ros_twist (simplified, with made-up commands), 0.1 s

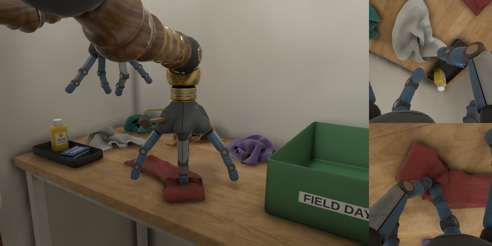R 405 -124 37, -5 -3 -100, 87 48 -6, 0, tips 0 -9 181, 117 0 176, 0 10 183, -118 0 176. L 549 231 199, 0 0 -100, -26 -97 0, 41, tips 0 30 179, 146 0 158, 0 -30 179, -144 0 160. Base. Camera -181 -481 339, 83 50 -25, 52 -86 0

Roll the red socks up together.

right_twist: {linear: {x: -0.013, y: -0.007, z: 0.049}, angular: {x: 0.09, y: -0.12, z: 0.00}}
right_gripper: {position: 0.000}
right_thumb: {thumb_x: 0.000, thumb_y: 0.000, thumb_z: 0.000}
right_index: {index_x: 0.000, index_y: 0.000, index_z: 0.000}
right_middle: {middle_x: 0.000, middle_y: 0.000, middle_z: 0.000}
right_ring: {ring_x: 0.000, ring_y: 0.000, ring_z: 0.000}
left_twist: {linear: {x: 0.000, y: 0.000, z: 0.000}, angular: {x: 0.00, y: 0.00, z: 0.00}}
left_gripper: {position: 0.040}
left_thumb: {thumb_x: 0.000, thumb_y: 0.000, thumb_z: 0.000}
left_index: {index_x: 0.000, index_y: 0.000, index_z: 0.000}
left_middle: {middle_x: 0.000, middle_y: 0.000, middle_z: 0.000}
left_ring: {ring_x: 0.000, ring_y: 0.000, ring_z: 0.000}
cmd_vel: {linear: {x: 0.000, y: 0.000}, angular: {z: 0.00}}
